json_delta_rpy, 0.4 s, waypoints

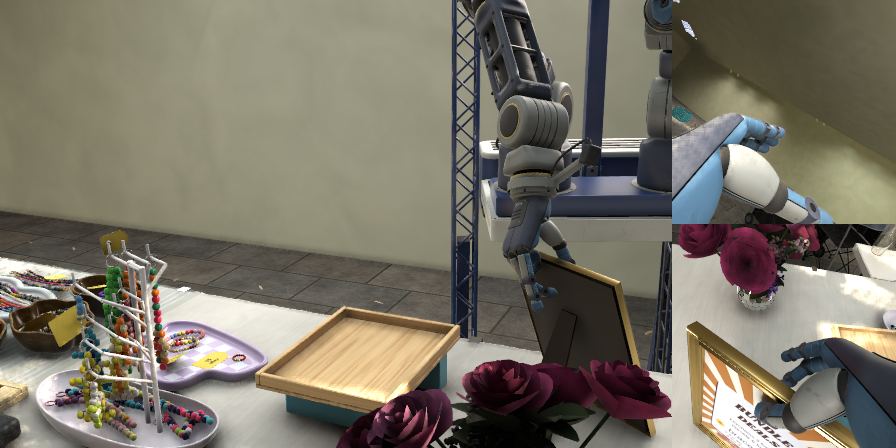R 797 -176 204, 14 53 -84, 58 -73 -36, 36, tips 13 20 105, 20 87 105, 5 49 105, -9 34 55. L 667 -73 581, 53 -84 15, -77 -54 -34, 81, tips 13 10 103, 18 -89 104, 3 -89 105, -11 -90 102. Camera 1799 -338 583, -95 -12 -28, -11 99 -4

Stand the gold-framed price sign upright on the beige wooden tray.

{"right": {"position": {"x": 0.2, "y": 0.2, "z": -0.2}, "grip": 0.34, "thumb": {"thumb_x": 0.0, "thumb_y": 5.6, "thumb_z": 0.0}, "index": {"index_x": -0.8, "index_y": 0.3, "index_z": 0.4}, "middle": {"middle_x": 0.0, "middle_y": -7.9, "middle_z": 0.1}, "ring": {"ring_x": 0.0, "ring_y": -0.2, "ring_z": -0.5}}, "left": {"position": {"x": 0.1, "y": -0.1, "z": 0.1}, "rotation": {"roll": 0.0, "pitch": -0.1, "yaw": 0.0}}}
